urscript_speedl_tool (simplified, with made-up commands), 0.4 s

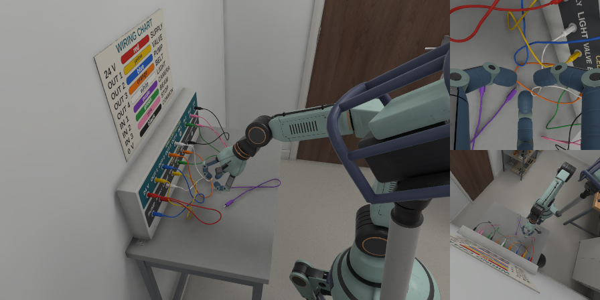R -50 691 673, -57 82 5, -34 -29 90, 22, tips 0 -19 133, 16 10 133, -17 10 133. Base. Camera 829, -1 64 77, 100 2 0

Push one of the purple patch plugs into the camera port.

speedl(in_tool([-0.226, 0.076, 0.041, 0.33, -0.22, -0.24]), a=5)
rq_move(216)
set_thumb([0.000, 0.000, 0.000])
set_index([0.000, 0.000, 0.000])
set_middle([0.000, 0.000, 0.000])
set_base([0.000, 0.000, 0.000])
